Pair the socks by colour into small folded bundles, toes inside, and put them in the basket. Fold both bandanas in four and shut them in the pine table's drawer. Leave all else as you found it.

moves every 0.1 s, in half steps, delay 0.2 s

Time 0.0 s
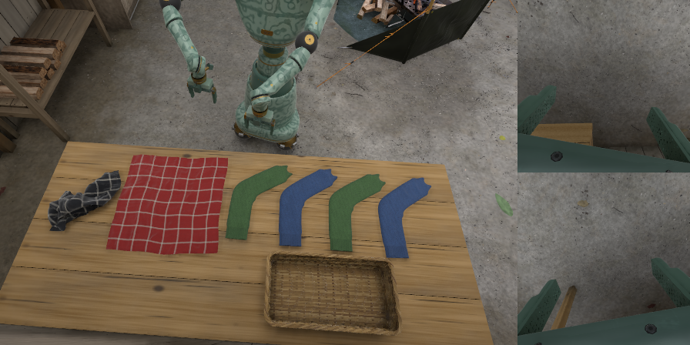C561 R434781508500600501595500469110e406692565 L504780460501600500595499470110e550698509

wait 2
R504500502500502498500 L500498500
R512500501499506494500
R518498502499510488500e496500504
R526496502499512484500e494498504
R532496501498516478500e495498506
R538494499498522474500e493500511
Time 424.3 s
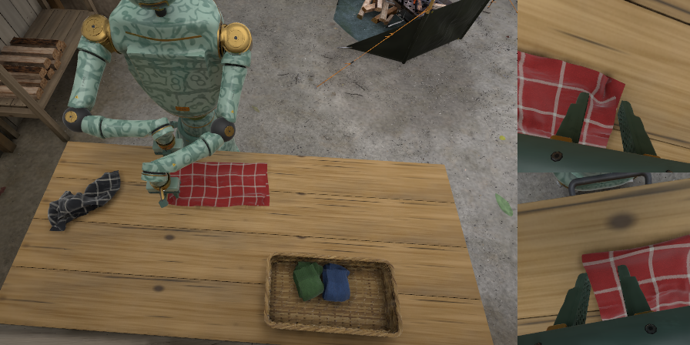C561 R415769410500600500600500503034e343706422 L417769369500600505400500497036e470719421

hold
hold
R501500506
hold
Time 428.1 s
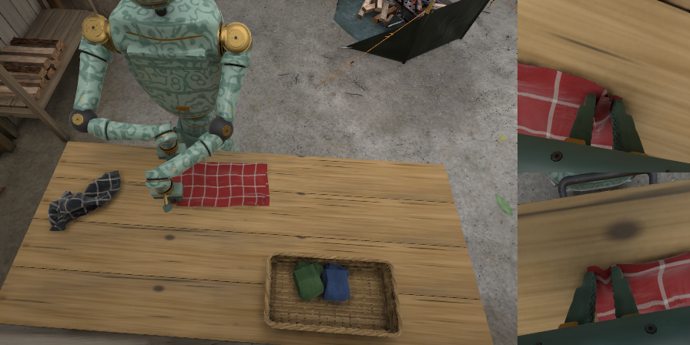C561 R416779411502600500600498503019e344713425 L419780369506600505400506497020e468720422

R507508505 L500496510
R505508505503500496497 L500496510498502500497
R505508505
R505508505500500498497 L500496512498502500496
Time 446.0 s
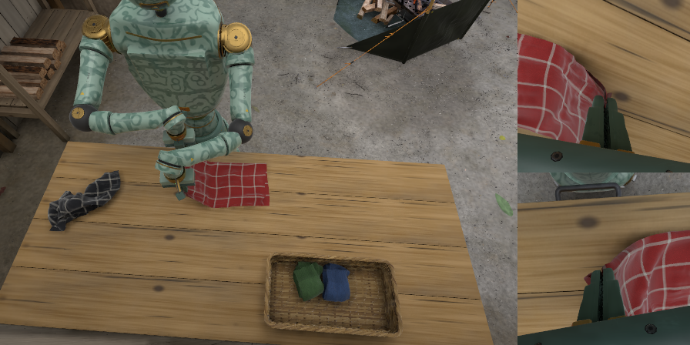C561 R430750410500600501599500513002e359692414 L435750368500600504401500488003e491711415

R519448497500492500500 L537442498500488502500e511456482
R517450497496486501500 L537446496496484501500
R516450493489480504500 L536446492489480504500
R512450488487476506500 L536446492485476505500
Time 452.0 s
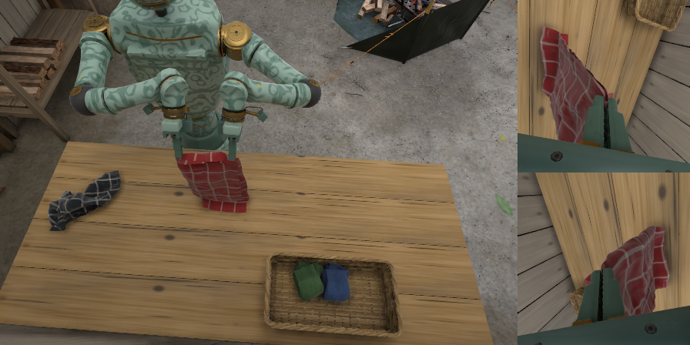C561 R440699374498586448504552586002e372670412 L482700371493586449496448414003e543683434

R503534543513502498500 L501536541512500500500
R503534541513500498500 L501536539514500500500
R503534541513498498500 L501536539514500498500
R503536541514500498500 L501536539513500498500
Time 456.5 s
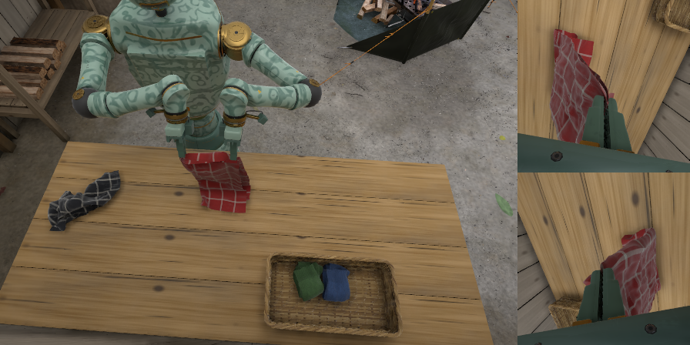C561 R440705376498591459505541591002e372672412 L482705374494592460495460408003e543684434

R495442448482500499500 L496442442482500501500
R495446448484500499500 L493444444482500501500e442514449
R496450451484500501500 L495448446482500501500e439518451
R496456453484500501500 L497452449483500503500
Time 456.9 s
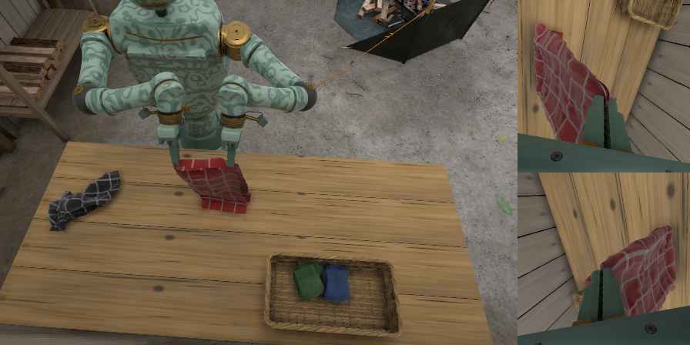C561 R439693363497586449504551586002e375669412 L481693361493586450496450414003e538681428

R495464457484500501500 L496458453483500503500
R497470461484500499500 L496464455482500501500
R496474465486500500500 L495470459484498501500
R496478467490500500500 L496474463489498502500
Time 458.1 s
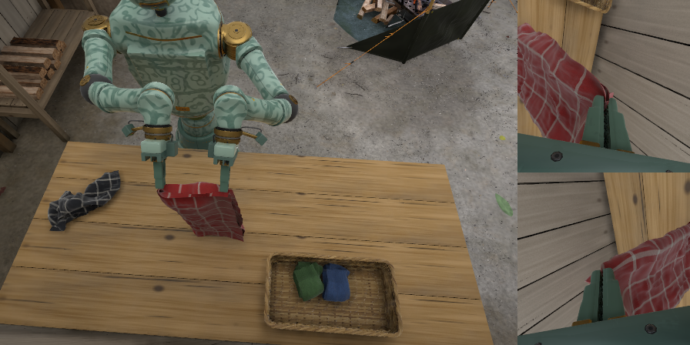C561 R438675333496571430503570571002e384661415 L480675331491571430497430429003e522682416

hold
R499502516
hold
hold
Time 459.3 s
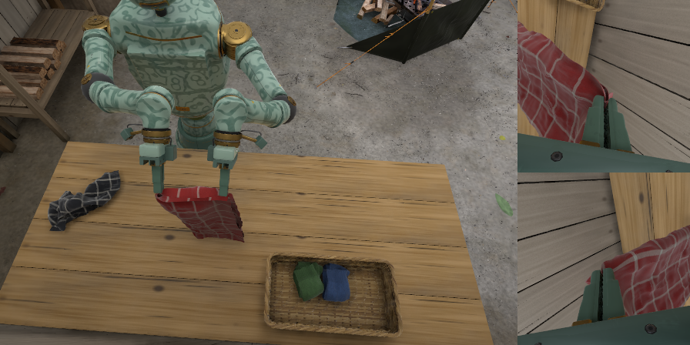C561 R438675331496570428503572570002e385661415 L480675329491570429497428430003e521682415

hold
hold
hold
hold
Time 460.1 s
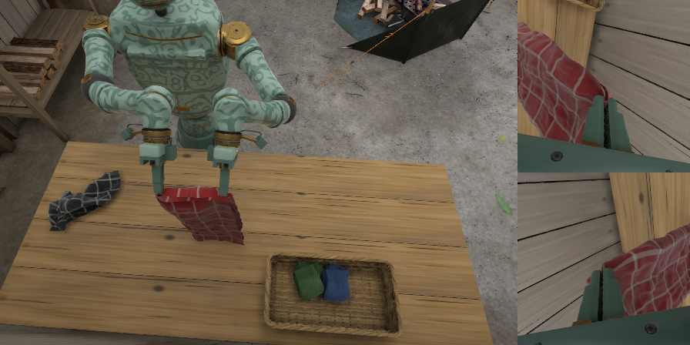C561 R438676331496570428503572570002e384662415 L480676329491569429497428430003e522683415

R499540538506498499500 L501536531506500501500
R499538542508500499500 L500534536508500501500
R500538549510502500500 L501534543510500500500
R501538555512500500500 L502534549510500500500
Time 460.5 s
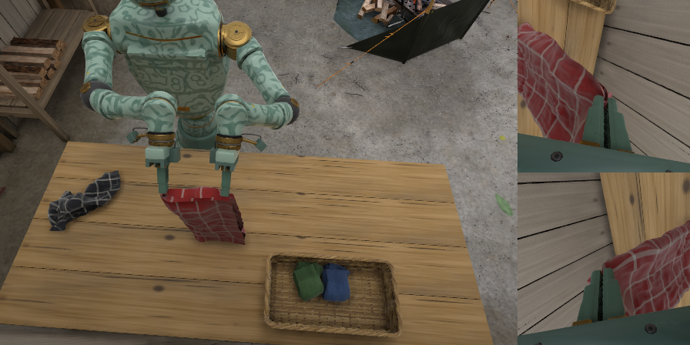C561 R438685336496572430503570572002e380669413 L480685334491572431496431428003e526688419

R502536559512500500500 L503534553510500500500e494524501
R502536561511500498500 L502534557510500500500
R501536565511502498500 L502534557510500500500
R501536567512502500500e496520501 L502532559510500500500
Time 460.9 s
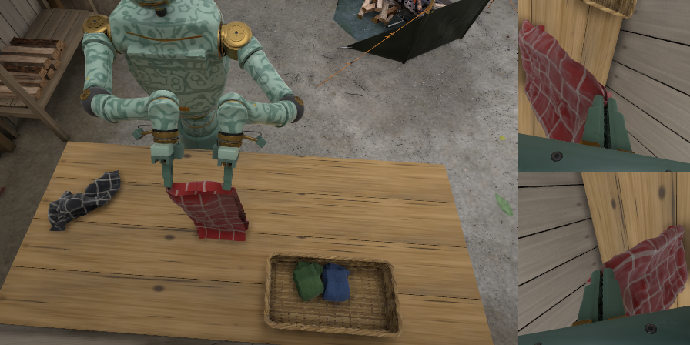C561 R439692345497576436503565576002e377675413 L480693343492577436496436423003e531691423

R503536565512500500500e496516501 L502532559510500502500
R501536563512500500500 L504534560510498500500
R502536561513500498500 L502536557512500500500
R502536561514502498500 L502538557514500498500
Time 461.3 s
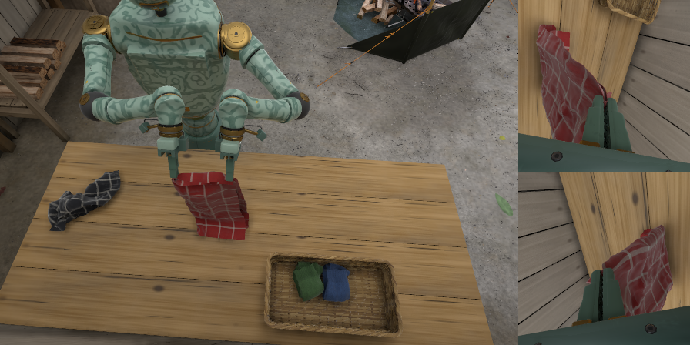C561 R439699356497580440504560580002e375677413 L481699353492580441496441420003e536691428

R502536561516502499500 L502538557516500499500
R503534563518500499500 L502536557516500499500
R503536563518500499500 L502536559516500501500
R505536564516500499500 L502538561518500501500e494520499
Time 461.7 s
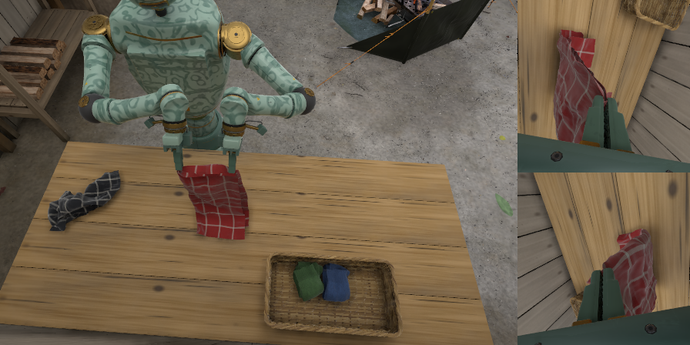C561 R439707367498586448504552586002e373680413 L481707365493586449496449414003e541691433

R506534562516500499500 L502538559518500499500
R504534560516500499500 L502536557516500499500
R502534557516500499500e503540507 L503534555516500499500
R502534557516500499500e505542507 L503534555516500499500
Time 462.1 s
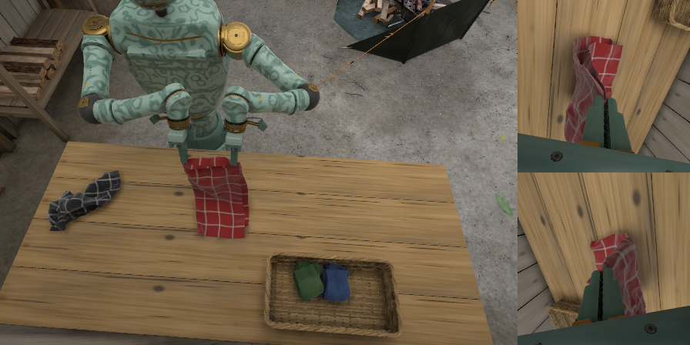C561 R440715379498591459504541591002e372681412 L482715377493591460495460409003e544692437

R505534556516500499500e503542509 L503536553516500499500
R505534554516500499500e503540509 L503536551516500499500
R503532551516500499500e503540509 L502532549516500501500
R503530551516500499500e501540508 L502532549516500501500
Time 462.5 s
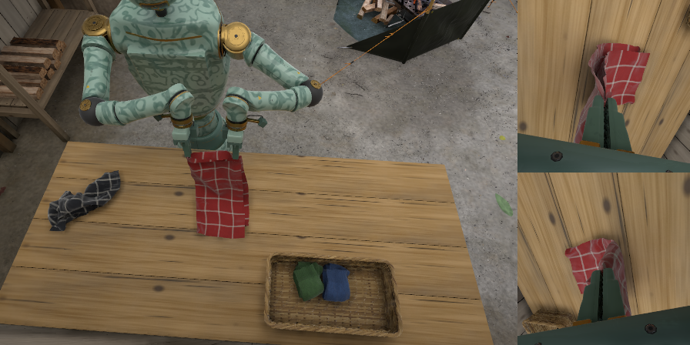C561 R441723390498595470505530595002e371685413 L483723388494596471495471404003e547691442

R503530551516500499500e501540508 L502534549516500499500
R505532552516500499500e501542508 L502534549516500499500
R504530549516500499500e500542510 L502532549516500499500
R504528547514500498500 L502530547516500499500
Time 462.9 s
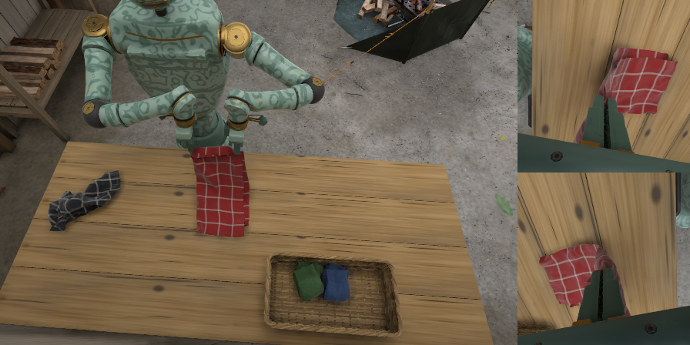C561 R441731401499599483505517598002e371690414 L483731399494599484495484401003e550692446

R504530547514500498500 L502530545516500499500
R502530545516500499500 L502532545514498498500
R503528543516500499500 L502532545514500498500
R503526541516500499500 L503528541514500500500
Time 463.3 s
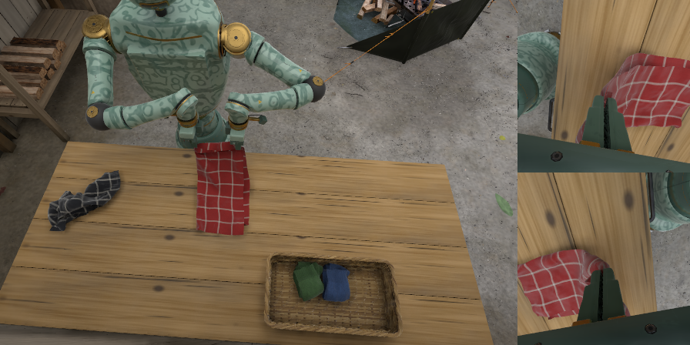C561 R442737409500600493505507600002e371694415 L483736407495600494495494400003e551693448

R503516529 L501518527510500500500
hold
R501500504
hold
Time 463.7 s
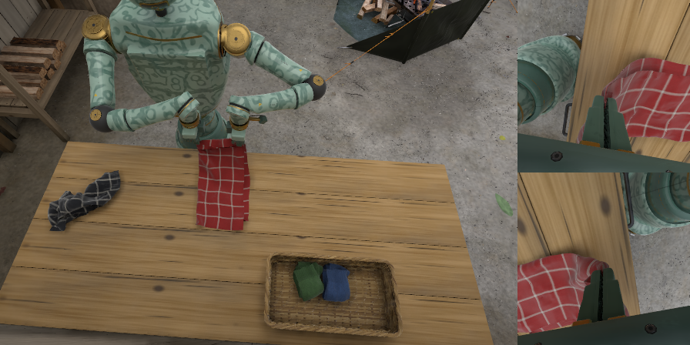C561 R442742417500600504505496600002e371698416 L484742414495600504495503400003e551694450

hold
hold
L502502502
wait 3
R499500482 L501502480
R499500459e501520506 L501502458
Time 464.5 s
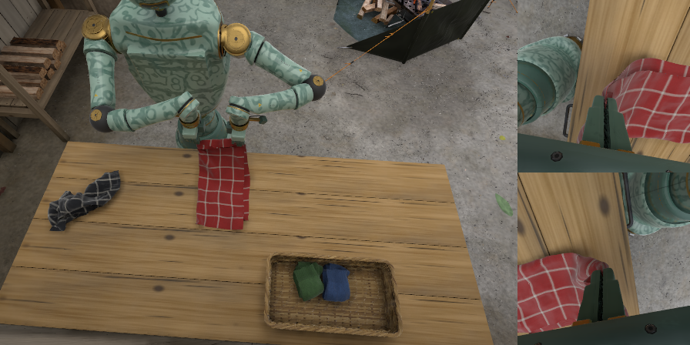C561 R442742417500600504505496600002e371698416 L484742414496600504495504400003e551694450

R501500449e505520507 L499502447
R501500449e511516508 L499502449
R501500449 L501502449
R500502453 L502502452
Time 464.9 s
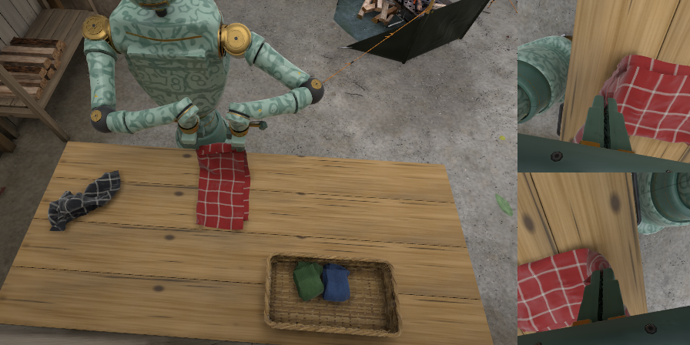C561 R442742409500600504505496600002e371699417 L484742407496600504495504400003e549695446

R500502453 L502504452
R502502452 L500506451e455530456
R502506452 L501510449
R500508455 L502512454
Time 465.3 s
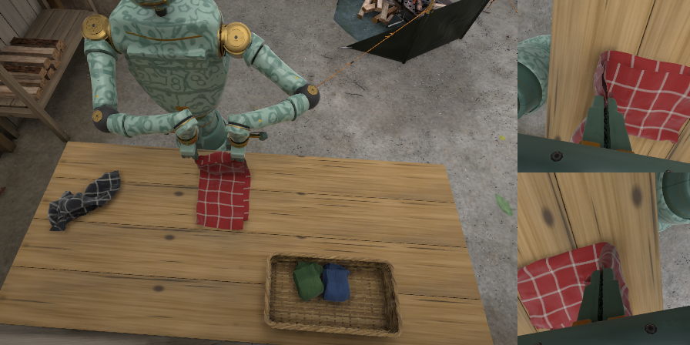C561 R442743397500600504505496600002e374700417 L484743394496600504495504400003e544698440

R500510455 L502514454
R499514457 L502516454
R499518457 L502518452
R499516461500500500500 L501518458
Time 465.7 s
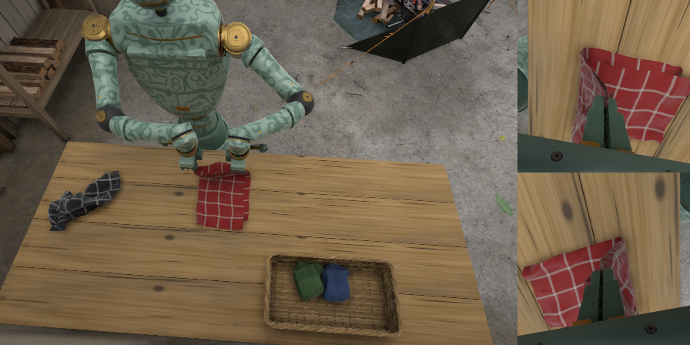C561 R442745387500600504505496600002e376700418 L485745385496600504495504400003e540700437

R499510480 L500512474
hold
hold
hold
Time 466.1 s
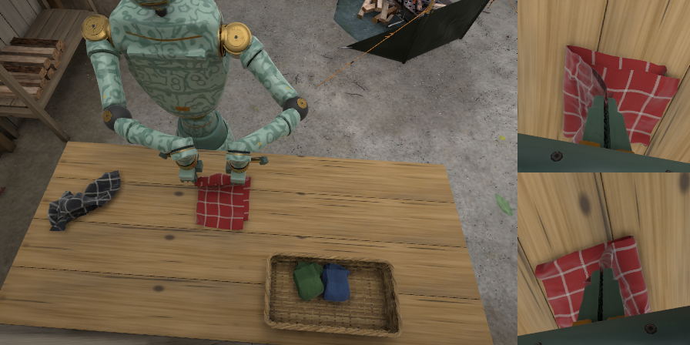C561 R443749378500600505505495600002e381700419 L485749376496600504495504400003e535703433

R497496506
L502498502
Re520496499 Le472514475
R499494508e519502497 Le474518473
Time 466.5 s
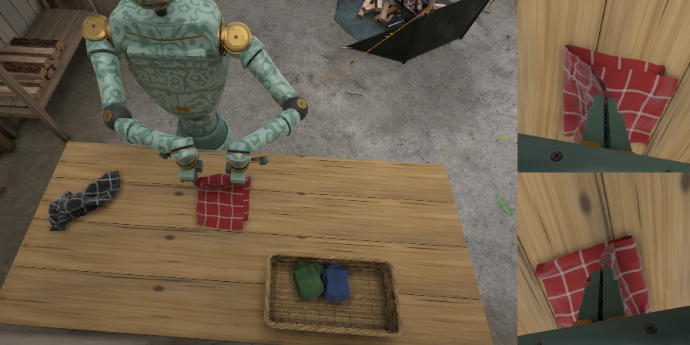C561 R443748378500600504505496600002e381700419 L485749376496600504495504400003e536703433

Re517504495 L500498502e475518471
Re516504493 Le477518470
Re514508490 Le479520468
R497496506e513510486 Le481522468
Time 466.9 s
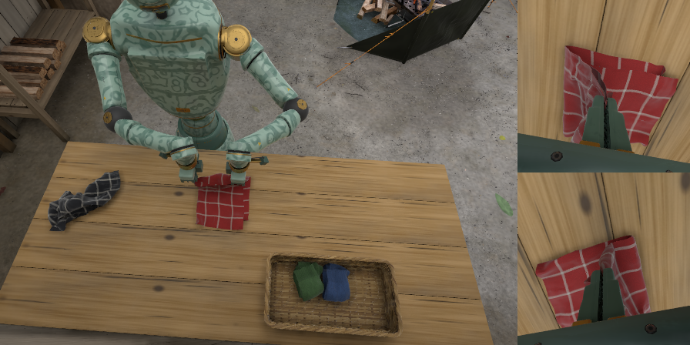C561 R443748378500600504505496600002e381702418 L485748376496600504495504400003e536704432

Re513512486 Le481522466
R499494504498500500500e511516484 Le482524464
Re511518482 L499498504e484526463
Re510518479 Le484526463
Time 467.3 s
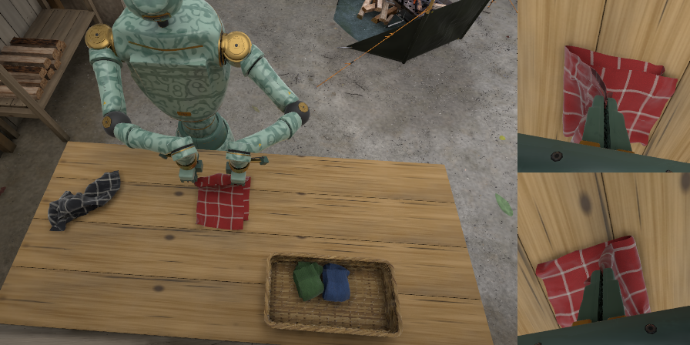C561 R443748378500600504505496600002e380705415 L485748376496600504495504400003e538706430

Re510520479 Le484528463
Re510520479 Le484528463
Re509520481 Le484526463
Re511520482 Le484526463
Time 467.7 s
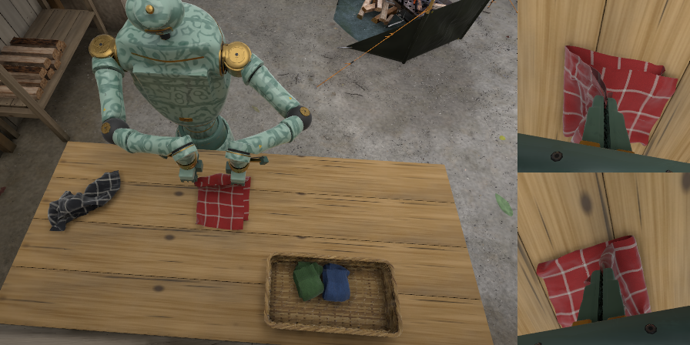C561 R443748378500600503505497600002e378709408 L485748376496600504495503400003e540710426

R501498504e511522484 Le486526463
Re511524482 Le486526463
Re509524481 L499500504e486526463
R500498502e509524481 Le486528463
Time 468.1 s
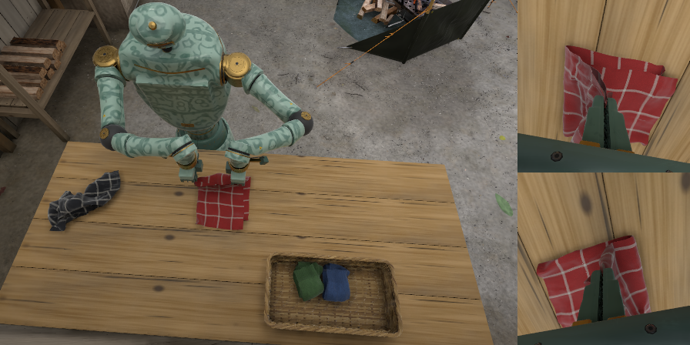C561 R443748379500600503505497600002e377710405 L485748376496600504495503400003e541712423

Re509524481 Le486528463
R499500504e509524483 Le484526465
Re508522487 L500500502e483522467
Re510522490 Le483520469
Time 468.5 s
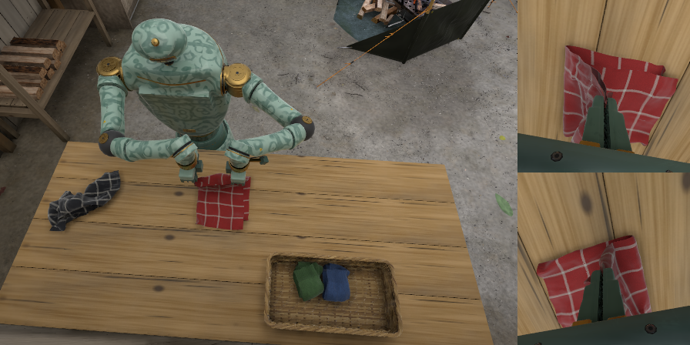C561 R443748378500600503505497600002e376712400 L485748376496600504495503400003e543715420

Re510522492 L499502504e483522471
R502500502 Le482520473
R500502502
hold
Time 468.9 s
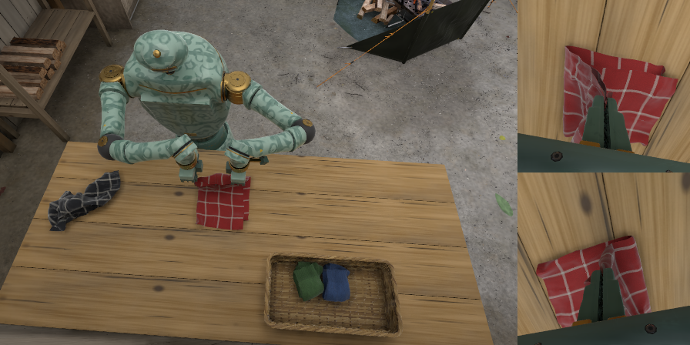C561 R443748378500600503505497600002e376713397 L485749376496600504495504400003e543717418

R499500504
hold
hold
hold
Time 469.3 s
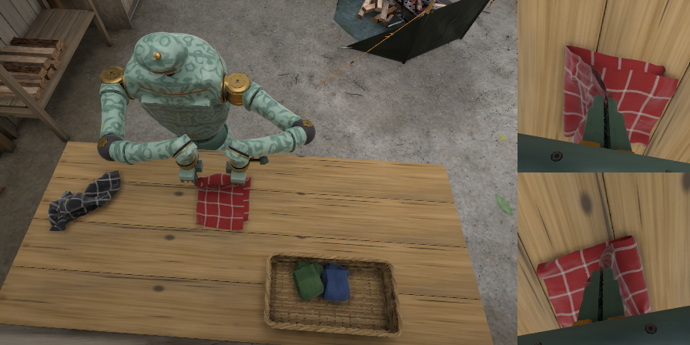C561 R443748378500600503505497600002e376713397 L485748376496600504495504400003e543717418

R501516484e512522500 L499516482e477518472
R502530464e520532501 L501532462e468526462
R502538454 L502542452500500498500
R501536458 L501540458499500496500
R500534464 L502534464
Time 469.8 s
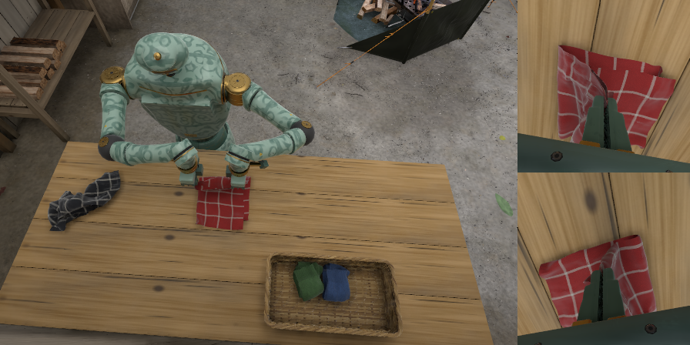C561 R443751374500600504505496600002e376715397 L485752372496600504495504400003e542719416

R500534467 L502534464498500498500
R499534471 L502534466498500498500
R498534475 L501534472
R498530479 L500530476498500498500
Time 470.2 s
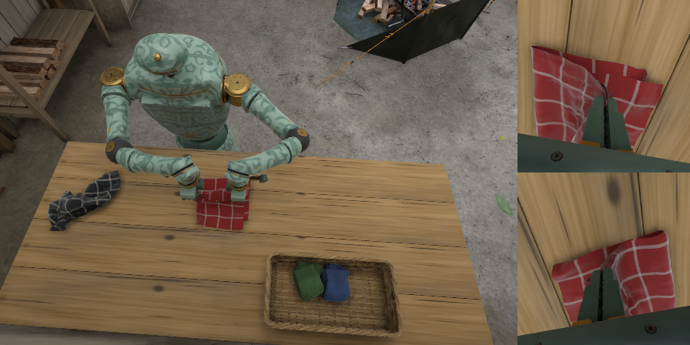C561 R443759365500600504505496600002e380721398 L486760363498600505495504400003e538724412

R499530484 L500530478
R496528485 L499530480
R496528487500502500500 L499530482
R495526491 L501528484
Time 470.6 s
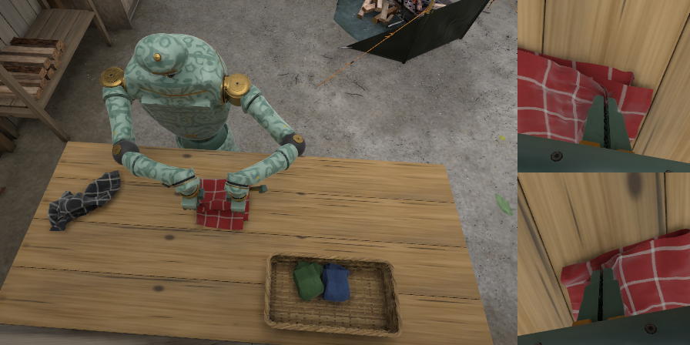C561 R443766359500600504504496600002e383725399 L486767357500600504495504400003e535728410

R495526493 L500524486
R494524497 L500524488
R496522501 L500522490
R495512505 L499514496
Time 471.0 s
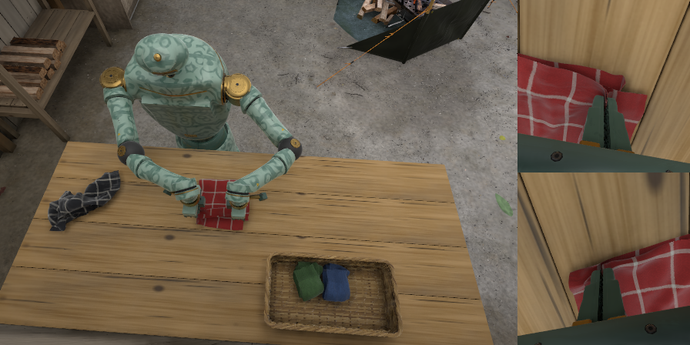C561 R443773354500600504505496600002e387729401 L486774352500600504495504400003e532733409

hold
L499498504
hold
hold
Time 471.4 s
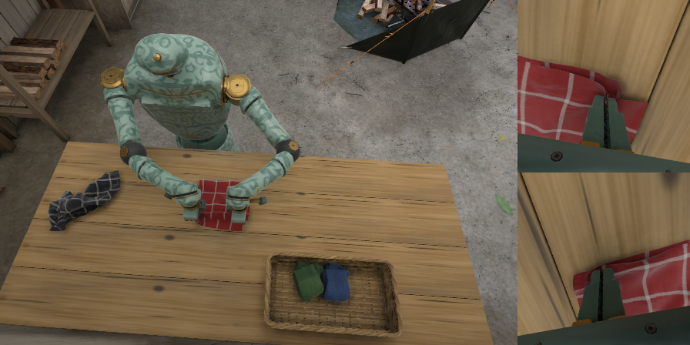C561 R443776353500600504505496600002e387729401 L486776351500600504495504400003e531735408

R494504509498500500500 L500504500498500502500
R495510507496500499500 L501510496496500501500
R493510505496500499500 L499512496494500501500
R493508503496500499506 L499508496494500499510e466530484
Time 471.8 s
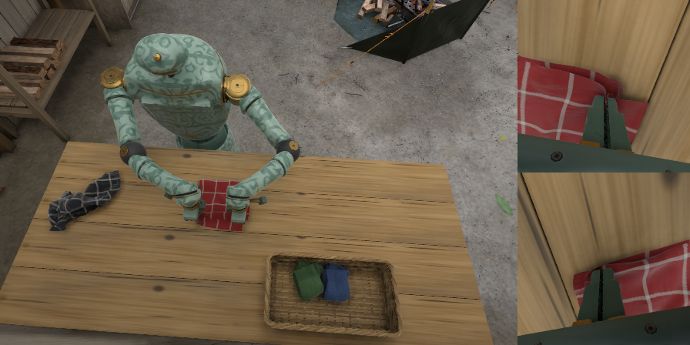C561 R443776353500600503505497600002e387730401 L486777351499600504495504400003e531735409

R493504505496500499500 L499504496496500499505e465526482
R495502505496500499506 L499502496496500499500
R495500505 L499500496496500501506
R495498505498500502506 L499500496496500501512
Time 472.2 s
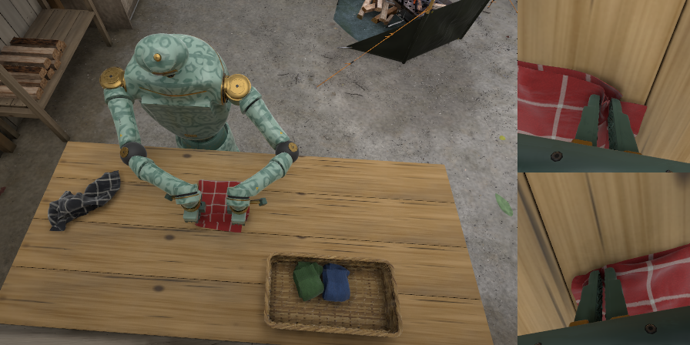C561 R443778352500600500505500600006e387731401 L486779349500600501495501400005e531739409

R495498505 L499500494
R495498505498500500506 L499498496498498500506
R493498507 L499496496
R493498507498502500506 L499496496498500500506
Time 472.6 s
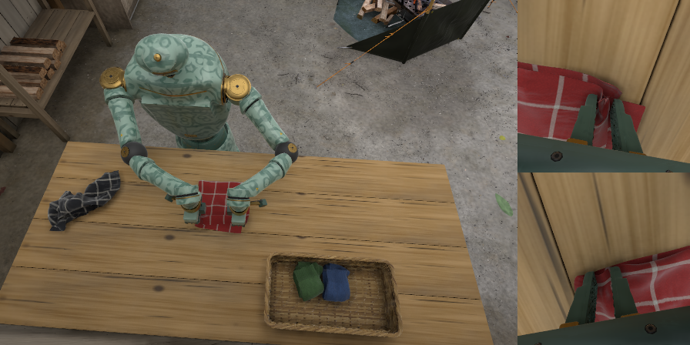C561 R443778350499600499505501600018e388730401 L486779348499600499495499400018e530739409

R493498507 L499498494
R495496507500500500506 L501498496498500502506
R495496507 L501496496
R494496509498500500500 L500496498496500499500
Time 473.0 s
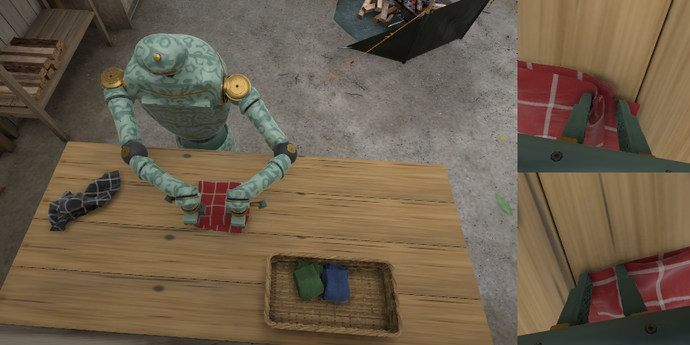C561 R443779348499600498505502600030e388730401 L485779346500600498495498400030e529739408

R492496511496500499500 L498494498496500499500
R490494510496500499504 L498494500496500501504
R492490511496500499500 L500488500494500501500
R494484511496500499500 L502484500
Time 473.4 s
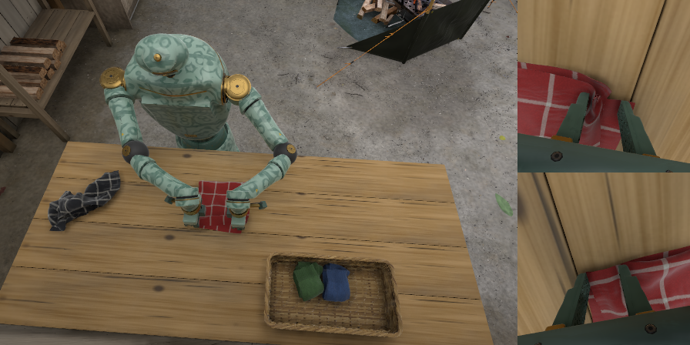C561 R443778347499600497505503600036e389729401 L486779345499600496495496400036e529739408

R492474513496500499500 L502476502
R489466516 L503468507
R486452522 L506452511498500500500
R484440524 L507438516
